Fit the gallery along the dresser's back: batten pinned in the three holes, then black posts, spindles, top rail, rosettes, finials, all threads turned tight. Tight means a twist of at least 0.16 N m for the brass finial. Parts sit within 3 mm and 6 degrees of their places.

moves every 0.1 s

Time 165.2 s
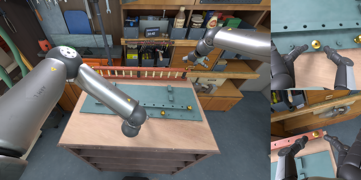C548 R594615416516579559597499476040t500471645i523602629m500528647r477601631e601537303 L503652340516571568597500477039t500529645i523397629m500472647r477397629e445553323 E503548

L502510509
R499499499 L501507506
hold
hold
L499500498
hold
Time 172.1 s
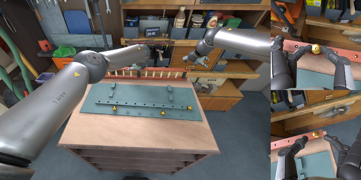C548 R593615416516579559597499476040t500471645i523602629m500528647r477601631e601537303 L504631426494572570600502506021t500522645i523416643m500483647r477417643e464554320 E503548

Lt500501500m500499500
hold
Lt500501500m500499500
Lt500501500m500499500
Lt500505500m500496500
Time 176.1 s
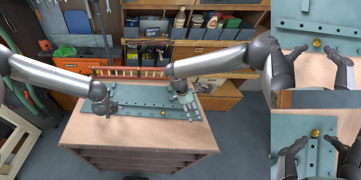C548 R581647350552586502504500400040t500471645i523602629m500528647r477601631e582536312 L466647345502586551600499497040t500530645i523402633m500472647r477401632e403543315 E503548

hold
R501500500 L502500500i500496496
L503500500
R501499499
hold
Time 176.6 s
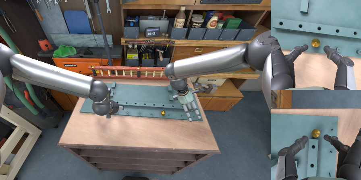C548 R581647350552586501504499400040t500471645i523602629m500528647r477601631e582536312 L467648345502586551600499497040t500530645i523403634m500472647r477401632e404544315 E503548

Li500496496
hold
R501501499 L500501500
R503505499 L500504503
R505508499 L500507505i500496497
R506510499 L500510505
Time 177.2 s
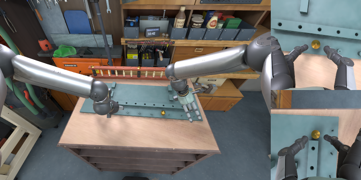C548 R583649351552586501504499400040t500471645i523602629m500528647r477601631e583537312 L467650347502586551600499497040t500530645i523403634m500472647r477401632e404545315 E503548

R506510500 L499510505500500501500
R506509499 L500508504i500496496
R505507499 L500506503
L500503501i500496497
Li500498498
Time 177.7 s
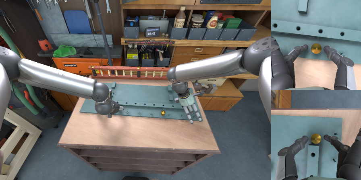C548 R585653351552586501504499400040t500471645i523602629m500528647r477601631e583540312 L466654349501586551600500497040t500530645i523400632m500472647r477401632e405548316 E503548

Li500497497
hold
hold
Rt500501500m500499500r500502498 Lt500499500m500502499
Rt500505500m500495500 Lt500495500m500506499
hold
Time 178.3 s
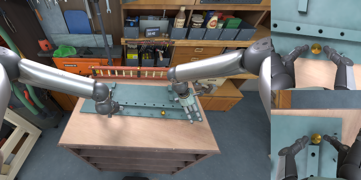C548 R585653351552586501504499400035t500473645i523602629m500526647r477601631e583540312 L466654349502586551600500497034t500528645i523397629m500475646r477401632e405548316 E503548

Rt500505500m500495500r500502498 Lt500495500m500505500
Rt500505500m500495500 Lt500495500m500505500
Rt500505500m500495500 Lt500495500m500504500
Rt500505500m500495500 Lt500495500m500505500
Rt500505500m500495500 Lt500499500m500505500
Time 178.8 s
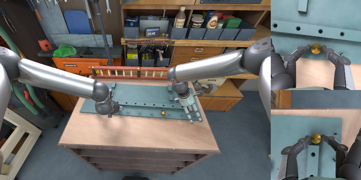C548 R585653351552586501504500400024t500479645i523602629m500520647r477600631e583540312 L466654349502586551600500497024t500522645i523397629m500481647r477401632e405548316 E503548

Rt500504499m500494498r500502498 Lt500496499i500501501m500507498
Rt500509496i500497503m500485494r500499501 Lt500490496i500505505m500515494r500501500
Rt500514494i500494505m500477490r500496503 L500499499t500484494i500506505m500522490r500504503
R500492499t500514494i500494505r500494505 L500491500i500506505m500520491r500506504
R500483501500499500500t500514495i500494505m500477491r500493505 L498482502t500484494i500506505m500521491r500504503
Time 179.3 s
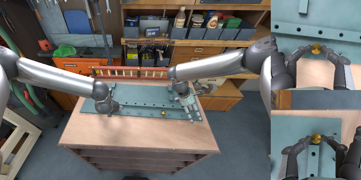C548 R585651351552586502504500400020t500481644i523597634m500519646r477595635e584540312 L466651350502586551600500497020t500521645i523403634m500483646r477409639e404547315 E503548

R502477511500492500500i500494505m500477490r500493505 L490477513500499500500i500506505r500502501
R504475524500485500500i500493505r500494504 L480477527500498500500i500507505
R505478532500481500500r500494504e503490497 L473479537500497500500r500499500
R506480537500478500500e511498496 L470480544500497500500
R506483536500478500500i500496502r500496502e517505495 L470483544500497500500i500503502
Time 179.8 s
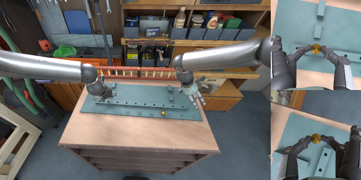C548 R588640367548586517535499406020t500480644i523589640m500519646r477587641e588533310 L454641368499586551600500501020t500521645i523411640m500483646r477412641e396541310 E503548

R507483536501478500500e518505494 L470482543500497500500i500504502r500501500
R508482536501477500500i500496503r500498501e518506494 L470481543500497500500r500503501
R508482536501477500500i500495503r500497502e518509494 L471481542501497500500r500504502
R507483535500478500500i500497502r500496502e515510495 L470483542501496500500i500504502r500505503
R507482536500478500500i500501499r500498501e511507496 L470482543501496500500i500504502r500506503
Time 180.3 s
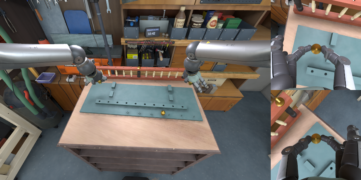C548 R591631388537586535570499429020t500480644i523583643m500519646r477582644e597537306 L438632392496586551600500508020t500521645i523417643m500483646r477417643e393538308 E503548

R507482537501477500500i500501499e508506498 L470481544500497500500
R507483536501477500500r500499500e504506500 L471482542500497501500i500503501
R507482537500477500500i500498501e497503502 L471482543501497501500i500503501r500503501
R507482537500477500500i500497501r500498500e492503504 L471482542501497500500
R506488538501480500500r500497501e484513511 L474487542501497500500
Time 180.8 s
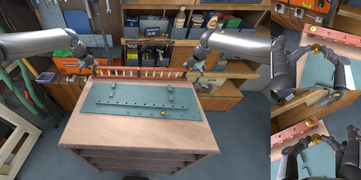C548 R595622409519586547593500463020t500480644i523582643m500519646r477579644e599538305 L421623417493586550599500513020t500521645i523421645m500483646r477422645e400537312 E503548

R506495538501484500500i500497501e472520517 L479495541501497500500
R503502530500490500500i500496502e465521518 L488502532
R501505520501496500500e466520515 L496506521
R500504508501499500500e479518510 L500505509
Re489511505
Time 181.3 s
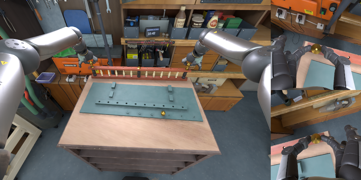C548 R596625422512586550597500476020t500480644i523578645m500519646r477578645e587547310 L417626430492586550599500515020t500521645i523421645m500483646r477423645e417546319 E503548

R501498495 L500497496
hold
hold
hold
hold
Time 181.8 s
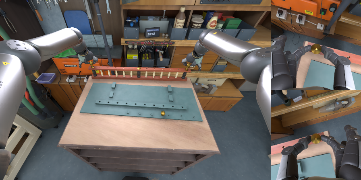C548 R596625422513586550597500475020t500480644i523577646m500519646r477578645e587547311 L417626430492586550599500515020t500521645i523421645m500483646r477423645e417546319 E503548

R499499496 L500499496
R499498494
L500498495
L500498496
hold
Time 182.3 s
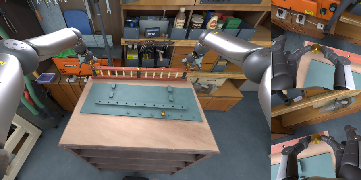C548 R596625422513586550597500475020t500480644i523577646m500519646r477578645e588547311 L417626430492586550599500515020t500521645i523421645m500483646r477423645e416546319 E503548

hold
R499500498500500499500 L500499499500500501500
R499501498500500498500 L500499499499500501500
R499502498 L500500498
R500502497500500499500 L500502497
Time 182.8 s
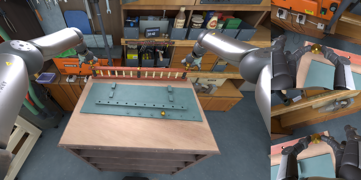C548 R596626422514586550597498475020t500480644i523577646m500519646r477578645e586548312 L417627430492587549599501515020t500521645i523421645m500483646r477423645e418547320 E503548

R500502497 L500503497
R500503497 L500503497
R500506496 L499505496
R500508496 L500507496
L500505498
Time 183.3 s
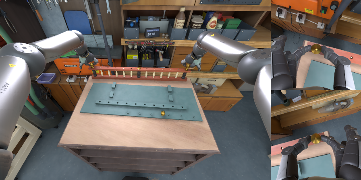C548 R596627423515585550597498475020t500480644i523577646m500518646r477578645e586549313 L417629430492586550599501515020t500521645i523421645m500483646r477423645e419548321 E503548

R500508496
hold
hold
R500503496
R500499496
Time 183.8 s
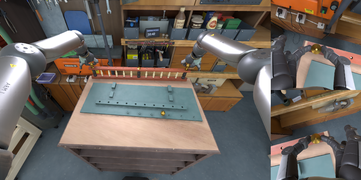C548 R596627423515585550597498475020t500480644i523577646m500518646r477578645e585549313 L417629431492586550599501515020t500521645i523421645m500483646r477423645e419549321 E503548

R500496497499500500500
R500494497
R499493497
hold
R499498497
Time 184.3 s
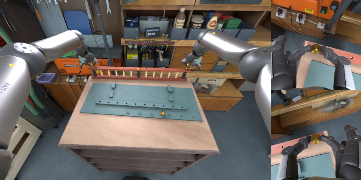C548 R596625422515586549597498475020t500480645i523577646m500518646r477578645e585547312 L417629430491586550599501515020t500521644i523421645m500483646r477423645e419548321 E503548

hold
R499500498
R500502498502500499500
R499504498504500499500
R499503498
R499502497
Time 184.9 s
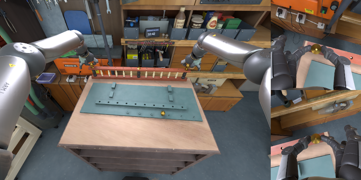C548 R595626423515584552597498475020t500480645i523577646m500518646r477578645e588548311 L417629430491586550599501515020t500520644i523421645m500483646r477423645e418548321 E503548

hold
R499500496
hold
R500500496
R501500497
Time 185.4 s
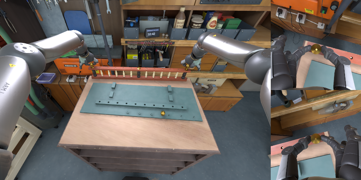C548 R595626422515584553597498475020t500480645i523577646m500518646r477578645e589547311 L417629430491586550599501515020t500520644i523421645m500483646r477423645e419548321 E503548

R502500498
R501499499
hold
R500499499
hold
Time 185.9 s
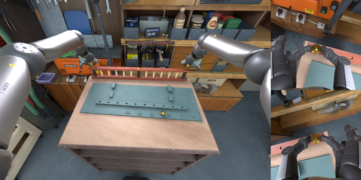C548 R596627422515584552597498475020t500480645i523577646m500518646r477578645e589548311 L417629430491586550599501515020t500520644i523421645m500483646r477423645e419548321 E503548

R499498499
R499499499
R499500498
R499502497
R499504497
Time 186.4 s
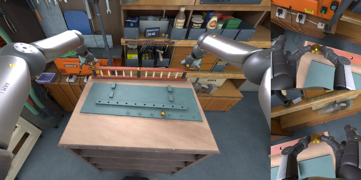C548 R595627422515584552597498475020t500480645i523577646m500518646r477578645e588548311 L417629430491586550599501515020t500520644i523421645m500483646r477423645e419548321 E503548

R500506497
hold
hold
R500499498
hold
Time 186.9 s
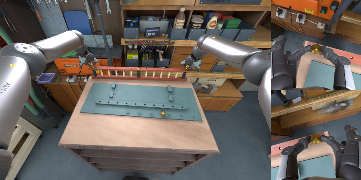C548 R596628422515584552597498475020t500480645i523577646m500518646r477578645e589549311 L417629430491586550599501515020t500520644i523421645m500483646r477423645e419549321 E503548

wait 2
Rt500513495m500480492 Lt500487495i500501500m500519492
R499500498t500506498m500491497 Lt500494498m500509497
R500502498t500499500m500500501 Lt500501500i500499500m500500501
Rm500501500 Li500499500m500499500
R500502498t500499500
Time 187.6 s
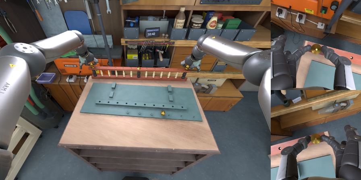C548 R596629422515584552597498475024t500479645i523577646m500520647r477578645e589549311 L417629430492586549599501515024t500522645i523421645m500481647r477423645e419549321 E503548

Rt500499500m500500499 Lt500501500m500500499
Rt500498500m500501500 Lt500502500m500499500
Rt500494500i500505498m500505500r500505498 Lt500506500i500496498m500494500r500495498
Rt500493500i500514492m500508500r500513493 Lt500508500i500487492m500490500r500487493
Ri500517489r500514492 Lt500506500i500486492m500493500r500486492
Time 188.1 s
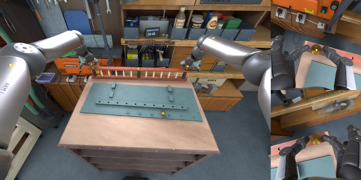C548 R596629422515584552597498475035t500473645i523586641m500526646r477585641e589549311 L417630430491587549599501515037t500528645i523414641m500474646r477415641e419548320 E503548

Ri500516489m500503500r500513492 Lt500503500i500487491r500487492
Rt500498500i500511492m500501500r500512492 Li500490493r500488492
Ri500508494r500510492 Li500492494r500490492
Ri500505496 Lr500493494
Rr500503497 Li500495496
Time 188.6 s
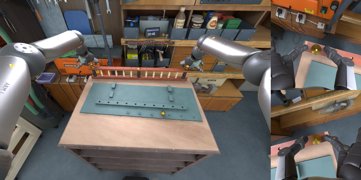C548 R596629422515584552597498475039t500471645i523601630m500528646r477598633e589549311 L417629430492587549599501515040t500530645i523400631m500472646r477401633e419548320 E503548

R499493494r500502498 Lr500496496
R498485490i500501499 L500497496
R497473486 L500496495
R496461483r500502498 L500495495
R490470473501497500500e525483486 L500494494
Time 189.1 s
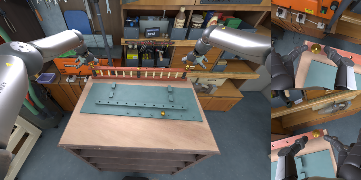C548 R594616416515583553597498476040t500471645i523602629m500528646r477597634e596540307 L417628429491586549599501515040t500530645i523397629m500472646r477401633e417547320 E503548

R481490461501494500500e536495479 L500493494
R476505454502492501500r500503497e538501476 L501493494
R475511454503491501500 L502492494
R475514453502491501500 L501492494
R474514452502491501500 L500491494
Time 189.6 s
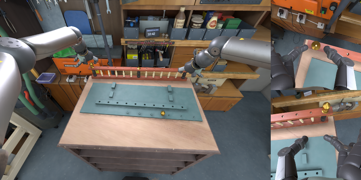C548 R581619395507581558599499489040t500471645i523602629m500528646r477595636e616539293 L417625428491586550599501515040t500530645i523397629m500472646r477401633e414544319 E503548

R474514453502491501500r500505496 L500491494
R474515453502491501500 L500489494
R474514454502491501500 L500488495
R474515453502491501500r500504496 L500488495
R474514453503492501500r500504497 L500489495
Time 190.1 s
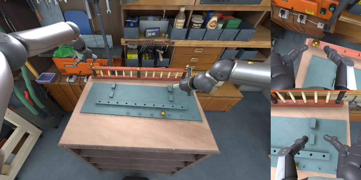C548 R566628368495578562600500507040t500471645i523602629m500528646r477599632e626543283 L418619426492586550599501515040t500530645i523397629m500472646r477401633e412540318 E503548

R475514453503492500500r500504496e508507491 L500490497
R475514454502491500500r500503497 L500491497
R474514454502491501500 L500492497
R474514454502491501500 L500493497
R475514455502491501500 L500493497
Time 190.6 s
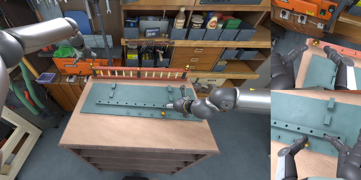C548 R551636343484575564597500523040t500471645i523602629m500528646r477602629e631549277 L418615425492586550599501515040t500530645i523397629m500472646r477401633e411537317 E503548

R477520463502492501500 L500494498
R480528476502494501500 L500496498
R486529489e494520507 L500497498
R493522500501499500500 L500497499
R497512503
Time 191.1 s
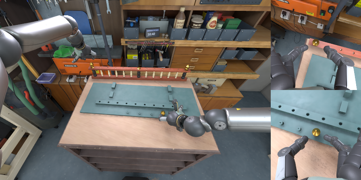C548 R543649335480573565595500530040t500471645i523602629m500528646r477602629e630560278 L418613425492586550599501515040t500530645i523397629m500472646r477401633e411536317 E503548

R499504501
L499498497
hold
hold
hold
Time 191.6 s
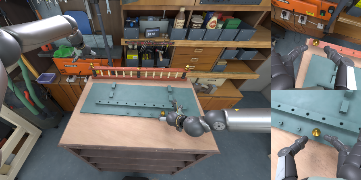C548 R543649336479573565595500530040t500471645i523602629m500528646r477602629e630560279 L418613425492586550599501515040t500530645i523397629m500472646r477401633e411536317 E503548

hold
R500500500
R500499500
hold
hold
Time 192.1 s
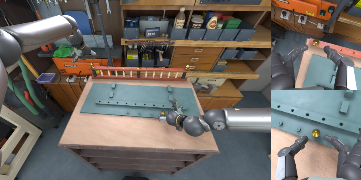C548 R543649336479573565595500530040t500471645i523602629m500528646r477602629e630560279 L418613425492586550599501515040t500530645i523397629m500472646r477401633e411536317 E503548

R499503502 L500499498
R498507505
R498509507
R498508508
R498507507
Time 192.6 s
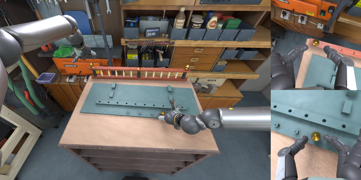C548 R543653340479573565595500530040t500471645i523602629m500528646r477602629e628562281 L418613425492586549599501515040t500530645i523397629m500472646r477401633e411536317 E503548

R498506505
R499504503
hold
R500499499
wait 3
Rt500503500m500497500
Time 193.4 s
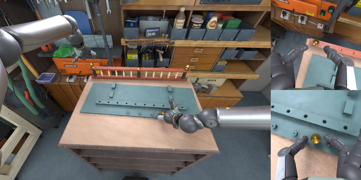C548 R542655341479573565595500530039t500471645i523602629m500528646r477602629e626563282 L418613425492586550599501515040t500530645i523397629m500472646r477401633e411536317 E503548

Rt500505500m500495500
hold
Rt500505500m500495500
Rt500505500m500495500
Rt500505500
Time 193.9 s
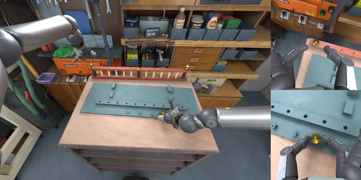C548 R542655341479573565595500530026t500477645i523602629m500521646r477602629e626563282 L418613425492586550599501515040t500530645i523397629m500472646r477401633e411536317 E503548

Rt500505500m500495500
Rt500499500m500495500
Rt500504499i500499501m500492498r500499501
Rt500510497i500495504m500485494r500495505
Rt500516494i500494505m500479490r500494505
